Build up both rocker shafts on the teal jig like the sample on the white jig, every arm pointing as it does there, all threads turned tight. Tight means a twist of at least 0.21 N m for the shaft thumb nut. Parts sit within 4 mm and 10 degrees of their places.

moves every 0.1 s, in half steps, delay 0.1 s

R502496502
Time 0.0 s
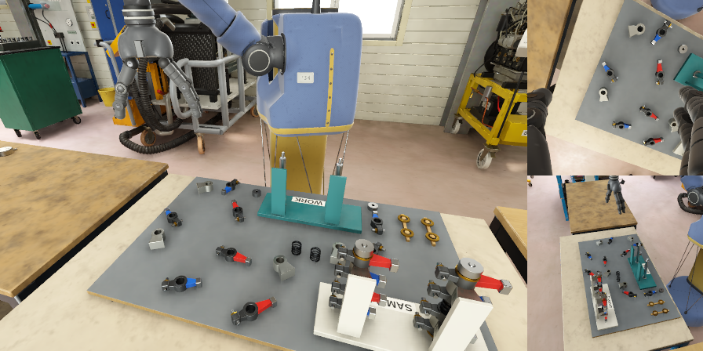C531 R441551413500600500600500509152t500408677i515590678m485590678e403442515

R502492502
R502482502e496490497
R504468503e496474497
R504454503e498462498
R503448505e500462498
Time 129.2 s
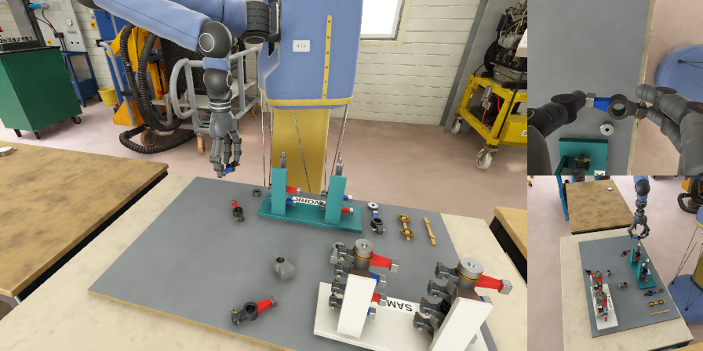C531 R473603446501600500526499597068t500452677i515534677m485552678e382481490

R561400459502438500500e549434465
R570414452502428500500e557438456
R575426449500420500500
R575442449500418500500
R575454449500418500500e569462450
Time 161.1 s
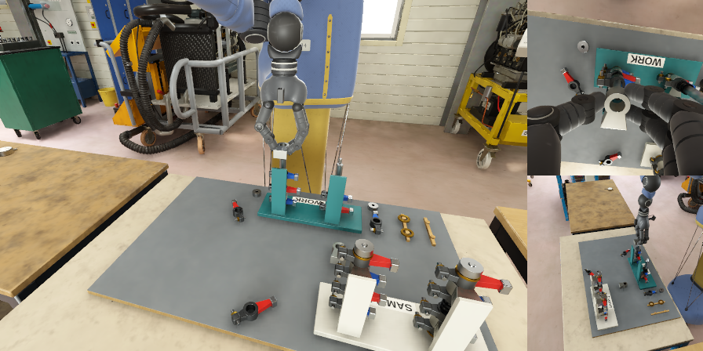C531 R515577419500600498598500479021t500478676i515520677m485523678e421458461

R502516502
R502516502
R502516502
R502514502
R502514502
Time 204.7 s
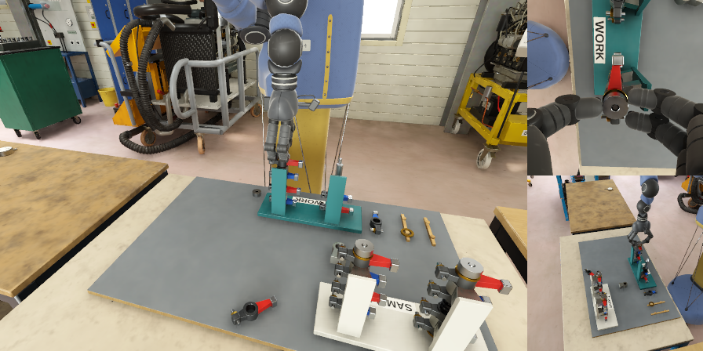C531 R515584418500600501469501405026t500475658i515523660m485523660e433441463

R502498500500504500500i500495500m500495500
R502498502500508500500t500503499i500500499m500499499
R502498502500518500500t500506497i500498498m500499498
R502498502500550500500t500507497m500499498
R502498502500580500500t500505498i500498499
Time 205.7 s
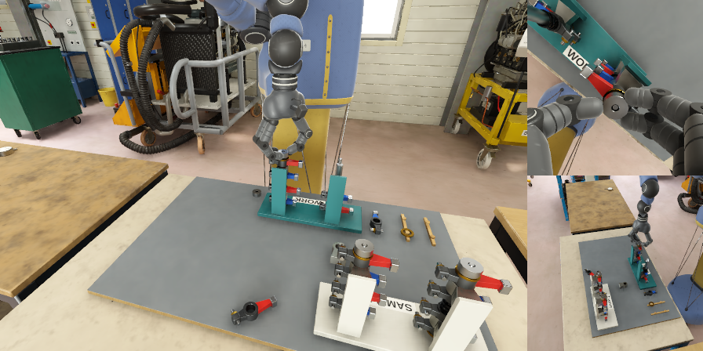C531 R516585418500600500406500467020t500476658i515519660m485517659e429447461

R499498504500592500500e486522497
R501498504500594500500
R501496504500594500500
R501496504500594500500e489520496
R501498504500592500500
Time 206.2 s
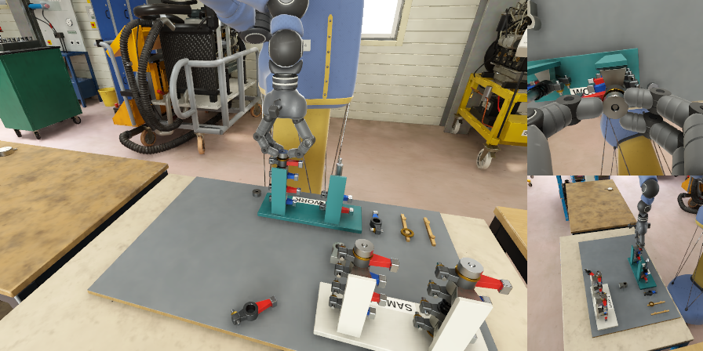C531 R516585418500600500415500552019t500476658i515519660m485516659e426453460

R501498504500592500500
R501498506500594500500e493520497
R501498506500596500500
R503496505500596500500
R503498505500598500500e493520495
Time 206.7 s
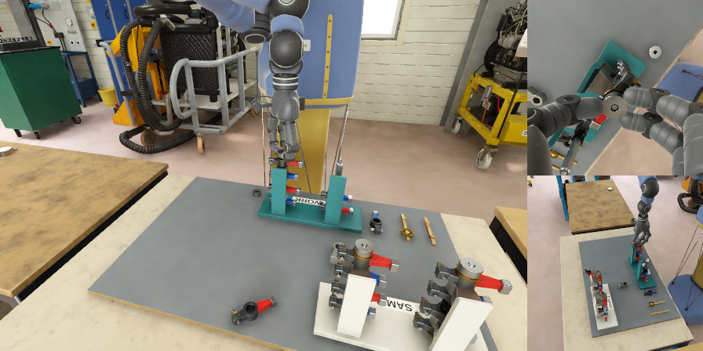C531 R516585418500600500486500599019t500475659i515518659m485516659e424457459

R503498505500596500500
R503498505500596500500
R503498505500596500500e494520497
R503498505500598500500
R503498505500598500500e497518495
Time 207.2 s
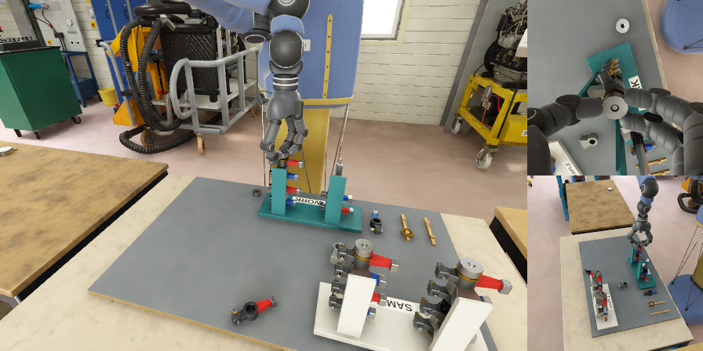C531 R516585418500600500571500570019t500475658i515518659m485516659e423462458

R503498505500598500500
R503498505500598500500
R503498505500598500500e494520497
R504498503500598500500
R504498503500598500500e494520497
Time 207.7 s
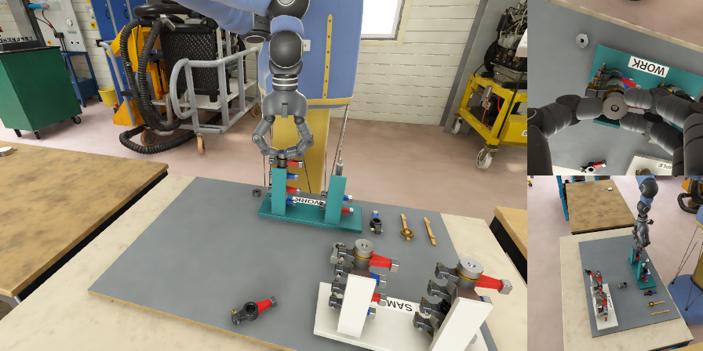C531 R516585418500600500599500485019t500476658i515518659m485516659e421467457

R504498503500598500500
R504496503500596500500e492518499
R502498502500598500500
R502498502500592500500e500496502
R502496502500580500500e505476505
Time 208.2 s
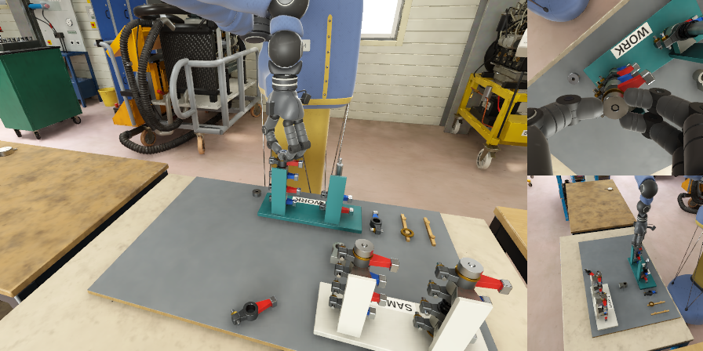C531 R516585418500600500547500412019t500476658i515519659m485516659e419471456

R502496502500554500500
R502498500500524500500
R502498500
R502496500500500500500
hold
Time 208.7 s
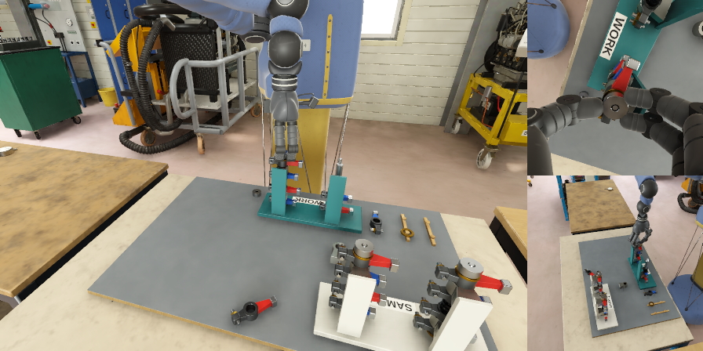C531 R516585418500600500507500400019t500476658i515519659m485516659e420468457

Rt500504499i500498500m500499500
Rt500501500i500499500m500499500
R502496500500498500500t500498500i500501500m500502500
R502498500500496500500t500497500i500503500m500503500
R504498503500494500500
R504498503500490500500
R504496503500468500500m500501500e504494501
R504496503500432500500
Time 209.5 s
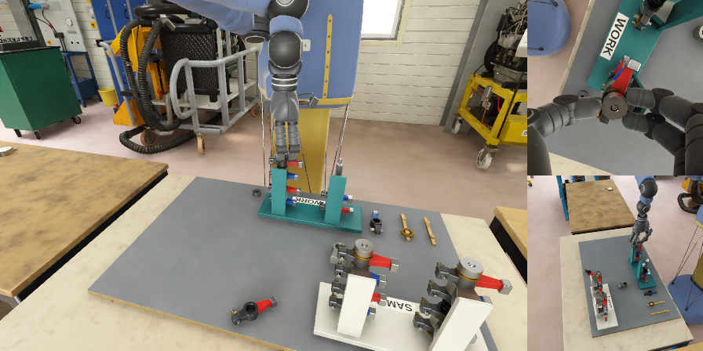C531 R516585418500600500512500401025t500473659i515522660m485519659e420468457

R504496503500410500500t500501500i500502500m500503500e506486501
R504498503500406500500t500502500m500504500
R504498503500404500500e508486501
R502498502500402502500
R504496503498404500500
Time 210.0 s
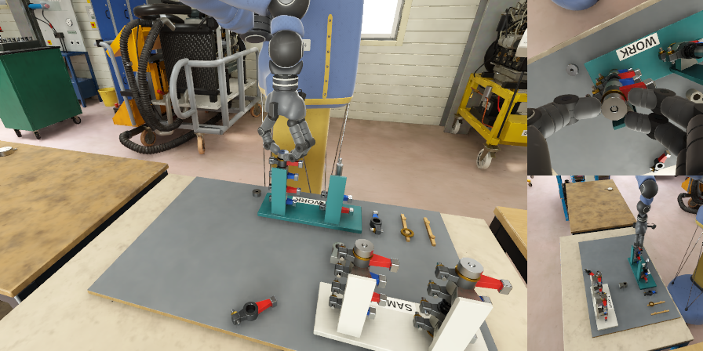C531 R516585418500600501579500439027t500473659i515523660m485523660e422464457

R504498503500406500500t500502499e504486503
R502498502500402500500
R504496503500402500500e510484502
R504496503500404500500
R506496503498404502500e506484503
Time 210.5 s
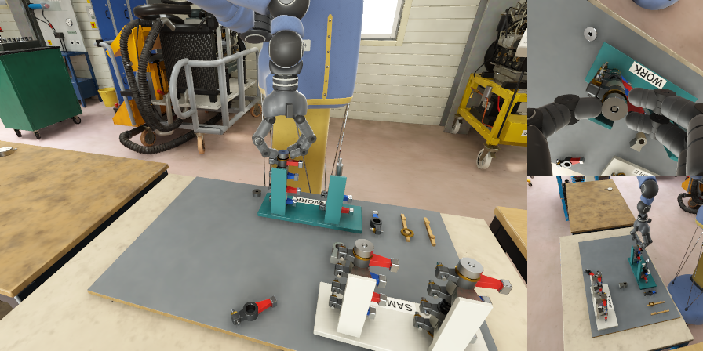C531 R516585418500600501596500527027t500474659i515524660m485524660e424459458

R503498505498404502500
R503498505500404500500e507484503
R503496505500404500500
R503496505500402502500
R503498505500404502500t500503499e507484503
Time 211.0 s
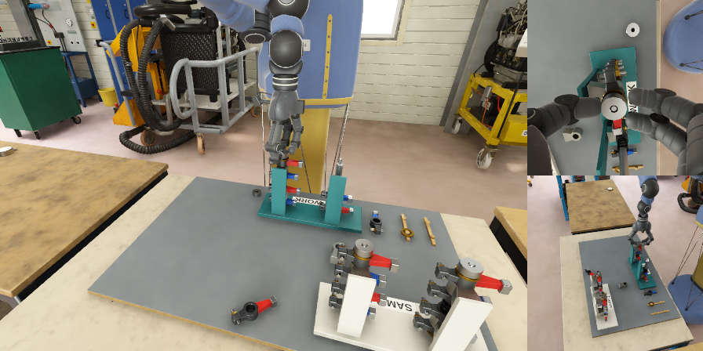C531 R516585418500600500536500593027t500474659i515524660m485524660e426454460

R501498504500404500500
R501496504500404500500e505484505
R501496504500406500500
R501498504500406500500t500503499e507484503
R502498502500404500500
